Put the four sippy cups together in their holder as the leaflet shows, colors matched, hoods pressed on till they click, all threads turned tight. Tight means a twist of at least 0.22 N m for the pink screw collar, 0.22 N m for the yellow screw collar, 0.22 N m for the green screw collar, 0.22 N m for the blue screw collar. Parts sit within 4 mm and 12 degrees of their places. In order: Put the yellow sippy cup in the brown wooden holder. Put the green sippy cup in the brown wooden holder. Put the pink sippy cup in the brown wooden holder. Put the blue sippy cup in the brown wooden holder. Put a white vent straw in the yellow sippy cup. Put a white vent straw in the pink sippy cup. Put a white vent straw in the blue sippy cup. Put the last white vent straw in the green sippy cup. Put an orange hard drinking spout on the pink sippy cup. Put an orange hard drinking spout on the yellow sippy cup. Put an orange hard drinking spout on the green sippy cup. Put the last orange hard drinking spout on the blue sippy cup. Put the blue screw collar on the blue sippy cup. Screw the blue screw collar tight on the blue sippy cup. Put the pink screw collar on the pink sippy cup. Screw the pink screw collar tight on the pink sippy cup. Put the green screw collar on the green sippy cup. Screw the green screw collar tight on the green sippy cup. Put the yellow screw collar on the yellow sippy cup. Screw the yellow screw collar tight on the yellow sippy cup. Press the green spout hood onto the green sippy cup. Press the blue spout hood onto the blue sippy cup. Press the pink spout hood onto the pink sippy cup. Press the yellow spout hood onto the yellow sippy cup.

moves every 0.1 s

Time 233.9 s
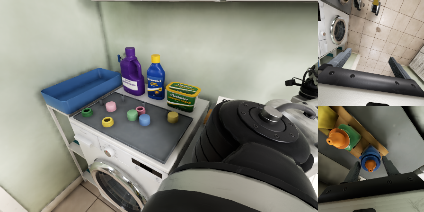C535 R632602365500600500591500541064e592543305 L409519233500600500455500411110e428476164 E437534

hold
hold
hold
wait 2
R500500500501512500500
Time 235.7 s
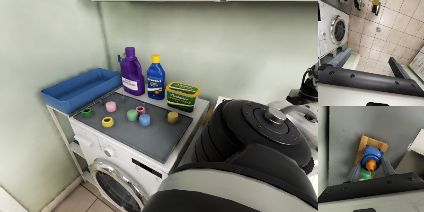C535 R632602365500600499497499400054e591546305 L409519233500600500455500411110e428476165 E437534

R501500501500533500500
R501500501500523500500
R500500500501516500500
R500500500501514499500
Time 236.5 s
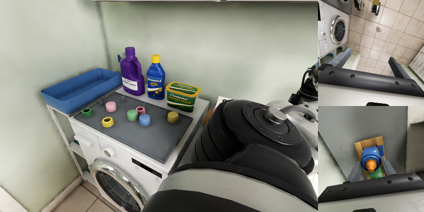C535 R632602365500600499447499415054e591546306 L409519233500600500455500411110e428476164 E437534

R500500500501512499500
R500500500501513499500
R501500501500513500500
R501500501500513500500
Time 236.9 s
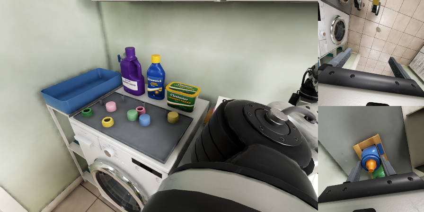C535 R632602365499600499433499426054e591547306 L409519233500600500455500411110e428476165 E437534

R501500501500513499500
R500500500500500500500
hold
hold
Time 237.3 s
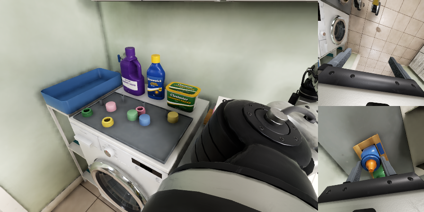C535 R632602365499600499431499428054e591547306 L409519233500600500455500411110e428476164 E437534

hold
hold
R500500500500500500513
hold
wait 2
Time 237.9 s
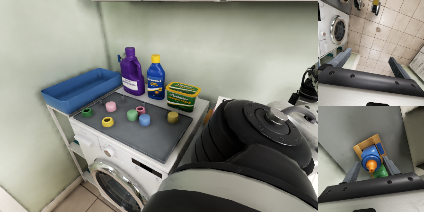C535 R632602365499600499431499428067e591547306 L409519233500600500455500411110e428476164 E437534

R500488500
R497476501501498499500
R485472504501494499500
R471475507500489500500
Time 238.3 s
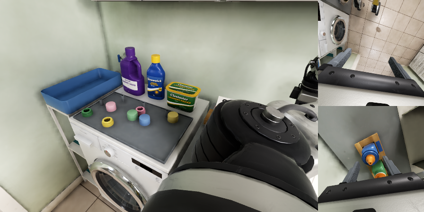C535 R629594365500600500434500425067e592544304 L409519233500600500455500411110e428476165 E437534

R461482510500485500500
R455490512500482500500e501506495
R453495512500481501500
R452497513500481501500
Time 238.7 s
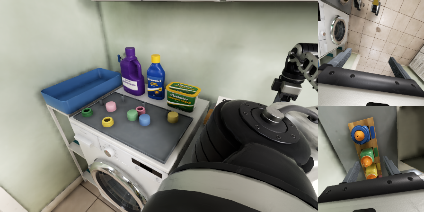C535 R611589370501600500455500411067e593545301 L409519233500600500455500411110e428476165 E437534

R452500513499481501500
R452501513500481501500
R452503513500481500500
R453506513500482500500e495497514
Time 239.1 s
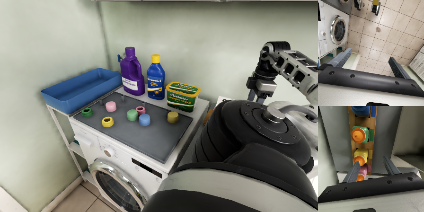C535 R593589375500600500478500402067e592545304 L409519233500600500455500411110e428476164 E437534

R453509513500482501500e494497515
R453512512500481501500
R452514512500481500500
R452515513500481500500
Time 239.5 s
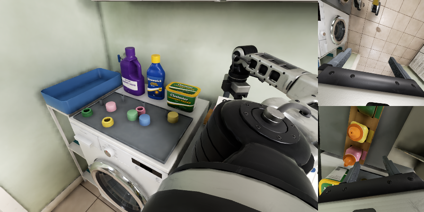C535 R570594381501600500509500400067e589544312 L409519233500600500455500411110e428476164 E437534

R453516513500482501500e486503523
R453517512500482501500e484504524
R453517513500481500500e482500525
R453517513500481500500e480497526
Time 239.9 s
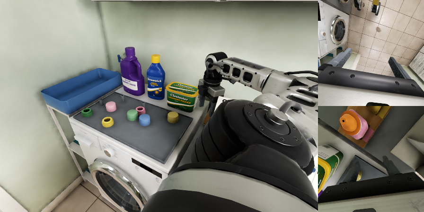C535 R549601386501600499537499407067e582544322 L409519233500600500455500411110e428476164 E437534

R452517513500482501500e477496527
R453517512500482501500e474494528
R455516512501482500500e473491526
R459515511501484500500e472492524
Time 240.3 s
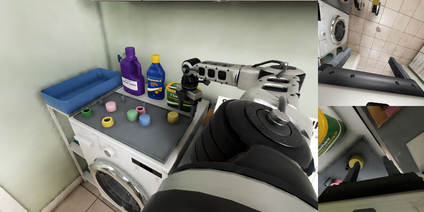C535 R529609392500600500560499420067e571542334 L409519233500600500455500411110e428476164 E437534

R468511508500488500500
R479507505500492500500
R490504502500496501500
hold
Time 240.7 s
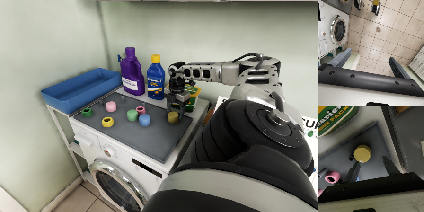C535 R519612394500600500570499429067e563539340 L409519233500600500455500411110e428476164 E437534

hold
hold
B501500500
B508500500
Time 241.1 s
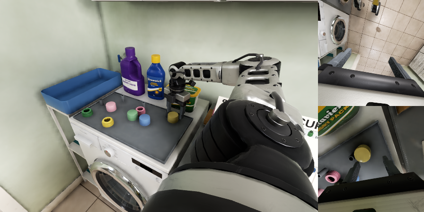C535 R519612394500600500570500429067e563539340 L409519233500600500455500411110e428476165 E437534

B520500500
B535500500
B548500499
B557500499
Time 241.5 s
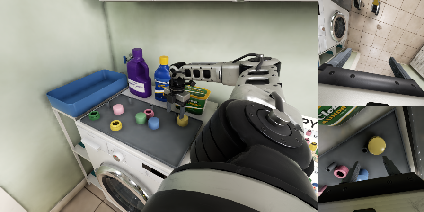C535 R519612394500600500570500429067e566539338 L409519233500600500455500411110e431476163 E437534

B560500499
B560500499
B556500499
B548500500
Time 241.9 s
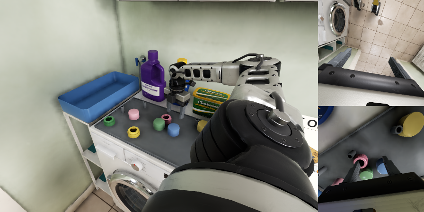C535 R519612394500600499570500429067e566539338 L409519233500600500455500411110e431476163 E437534

B537500500
B523500500
hold
hold
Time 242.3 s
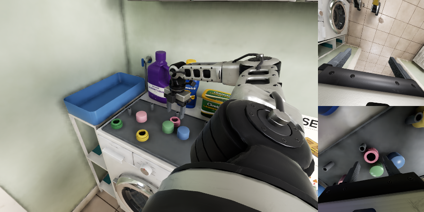C535 R520612394500600499570499429067e563539340 L409519233500600500455500411110e429476164 E437534

B500500500
hold
hold
hold
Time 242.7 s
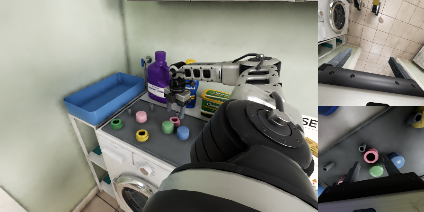C535 R519612394500600500570500429067e563539340 L409519233500600500455500411110e429476164 E437534

hold
hold
R499507500
R500515500
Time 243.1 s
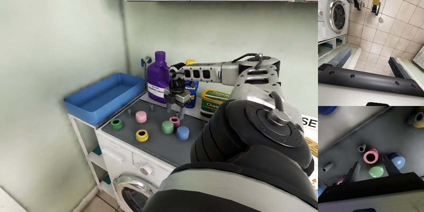C535 R519614394500600499570500429067e563539340 L409519233500600500455500411110e428476164 E437534

R500520500
R499522500
R499519501
R500514501501499500500
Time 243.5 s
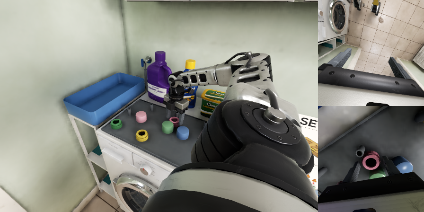C535 R519623394500600500570500429067e559538342 L409519233500600500455500411110e428476164 E437534

R500507500
hold
R500500500
hold
R500500500500500500473
hold
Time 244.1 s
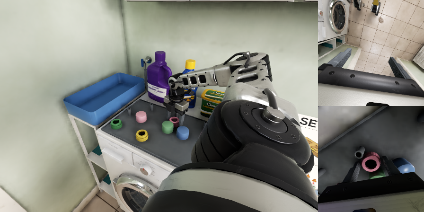C535 R519624394500600500571500430067e559538342 L409519233500600500455500411110e428476164 E437534

hold
hold
hold
hold
R500488500
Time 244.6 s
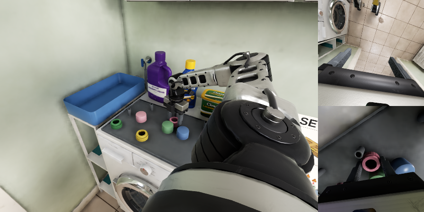C535 R519624394500600500571500430053e559538342 L409519233500600500455500411110e428476164 E437534

R500476500499500501500
R501467499
R503462499500499500500
R509456498500495499500
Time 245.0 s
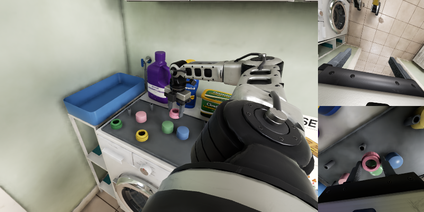C535 R520609394499600500572501431053e564539339 L409519233500600500455500411110e428476164 E437534

R516452496500491499500
R521451494500488500500
R525451493499486500500
R529455492499484500500
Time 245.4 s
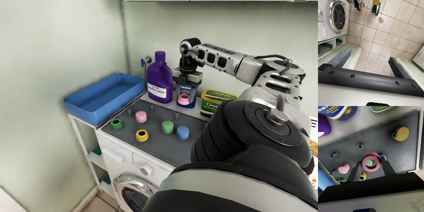C535 R529587391499600500584501445053e571540334 L409519233500600500455500411110e428476165 E437534

R532463491500482499500
R534476491500481499500
R534488491499481500500e518492482
R534497491499481500500e518489481
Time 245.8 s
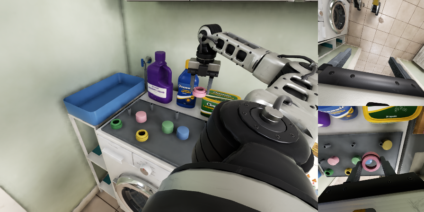C535 R544578388499600499595500470053e578539327 L409519233500600500455500411110e428476164 E437534

R534501491500481500500e518487480
R534503491500481500500e517489479
R535503491500481499500e515493479
R534503491500480500500e513499480
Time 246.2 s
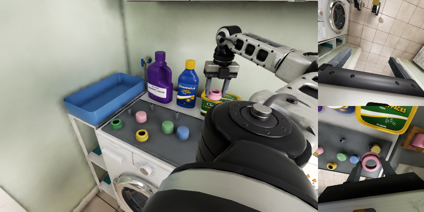C535 R559579384500600499600500498053e585535319 L409519233500600500455500411110e428476164 E437534

R535504491500480500500e512501480
R535504491500481500500e510502483
R534504491500481500500e509502483
R534505491500481500500e508500485
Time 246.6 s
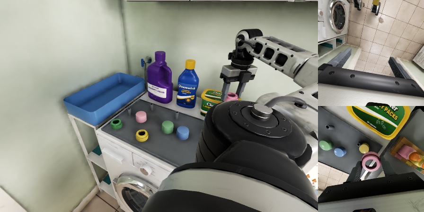C535 R572581380500600499597500524053e589536311 L409519233500600500455500411110e428476164 E437534

R534505491500481499500e507501485
R535504490500481499500
R534504490500481500500
R534504491500481500500
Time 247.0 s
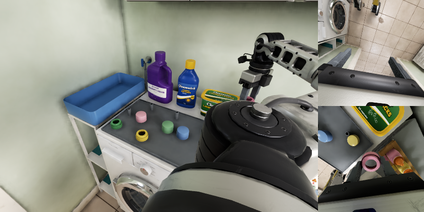C535 R588583376500600499585500553053e592535305 L409519233500600500455500411110e428476165 E437534

R534504491500480500500
R535504491500480500500
R534505491500481500500e502504492
R534504491500481499500
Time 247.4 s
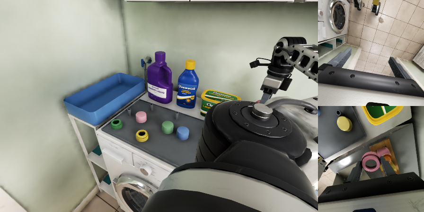C535 R603586372500600499566501575053e594537301 L409519233500600500455500411110e428477164 E437534

R532504491500482499500
R525503493500486500500
R516502496501490500500
R509501498
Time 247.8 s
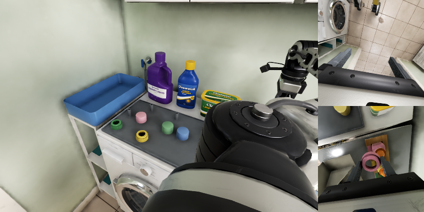C535 R613587369500600500551500586053e594536300 L409520233500600500455500411110e428477164 E437534

R505501499500498499500
hold
hold
hold
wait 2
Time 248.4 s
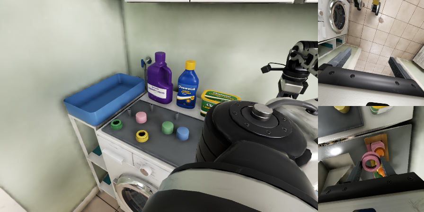C535 R613587369501600500550500586053e594536300 L409520233500600500455500411110e428477164 E437534

R504500508
R509502515500500501500
R510508517
R508514514
